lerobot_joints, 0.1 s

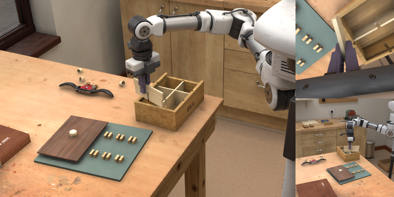R joints 39 98 -79 106 102 -98 -106, 698 120 147, -1 1 -100, -9 -100 -1, 6. Torso joints 672. Base. Camera -347 1106 992, 62 -59 -52, -72 -70 -6
{"j1.pos": 39.3, "j2.pos": 98.4, "j3.pos": -78.8, "j4.pos": 106.1, "j5.pos": 101.7, "j6.pos": -98.1, "j7.pos": -106.4, "grip.pos": 5, "t1.pos": 671.5, "forward.pos": 0.0, "left.pos": 0.0, "turn_left.pos": 0.0}

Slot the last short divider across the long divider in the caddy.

{"j1.pos": 45.3, "j2.pos": 96.7, "j3.pos": -77.4, "j4.pos": 107.3, "j5.pos": 100.8, "j6.pos": -99.9, "j7.pos": -126.3, "grip.pos": 0, "t1.pos": 670.9, "forward.pos": 0.0, "left.pos": 0.0, "turn_left.pos": 0.0}
